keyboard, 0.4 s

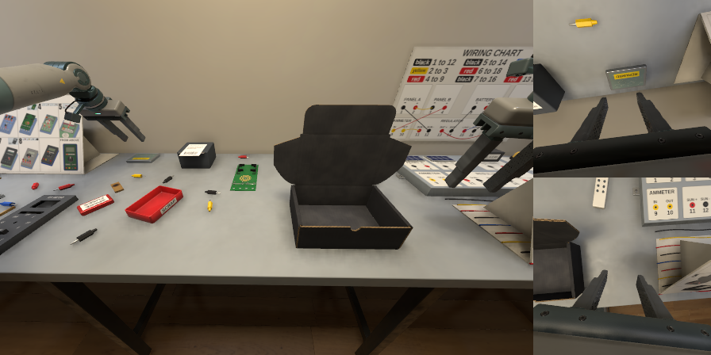R 436 209 313, 5 98 21, 97 0 -23, 60. L -537 246 690, 0 85 53, -100 0 1, 60. Base. Head 0 32. Camera 362, 0 53 85, 100 0 0

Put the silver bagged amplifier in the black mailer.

B 23 24 -0.6
